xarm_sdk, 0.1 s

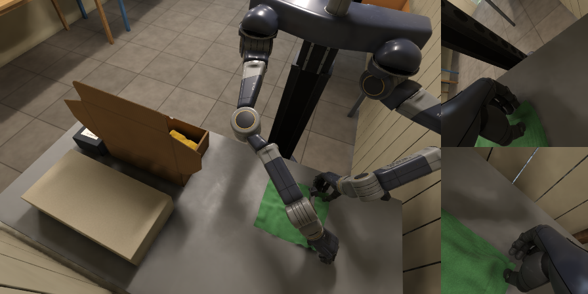R 525 213 806, 0 0 -100, 0 100 0, 24, tips 15 27 124, 21 67 125, 4 67 125, -13 66 122, -28 69 109. L 328 205 806, 22 -16 -96, 95 25 17, 25, tips 15 -27 124, 21 -66 125, 4 -67 125, -13 -67 121, -28 -69 109. Base. Camera 858 -24 1642, -55 -21 -81, -40 92 4
right.set_servo_cartesian([525.2, 213.1, 805.9, -180.0, 0.1, 180.0])
right.set_gripper_position(216)
right.move_thumb(15.2, 27.2, 124.4)
right.move_index(21.3, 66.6, 125.0)
right.move_middle(3.8, 66.8, 125.5)
right.move_ring(-12.9, 66.3, 121.7)
right.move_little(-27.5, 69.1, 109.1)
left.set_servo_cartesian([327.6, 205.3, 806.2, 169.8, 12.1, 102.6])
left.set_gripper_position(217)
left.move_thumb(15.1, -26.9, 124.0)
left.move_index(20.8, -66.1, 125.0)
left.move_middle(3.9, -66.7, 125.1)
left.move_ring(-12.8, -66.7, 121.3)
left.move_little(-27.5, -68.6, 109.3)
base.move(0.0, 0.0, 0.0)

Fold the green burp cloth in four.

right.set_servo_cartesian([526.9, 220.1, 805.9, -182.1, 0.0, 180.0])
right.set_gripper_position(219)
right.move_thumb(15.1, 27.3, 124.4)
right.move_index(21.4, 66.6, 125.0)
right.move_middle(4.2, 67.2, 125.4)
right.move_ring(-12.8, 67.0, 121.9)
right.move_little(-27.1, 69.0, 108.7)
left.set_servo_cartesian([318.9, 210.8, 806.3, 171.9, 9.9, 105.0])
left.set_gripper_position(216)
left.move_thumb(15.0, -26.6, 124.0)
left.move_index(20.9, -66.1, 125.1)
left.move_ring(-12.7, -66.1, 121.4)
left.move_little(-27.4, -68.5, 109.2)
base.move(-0.2, 0.0, 0.0)
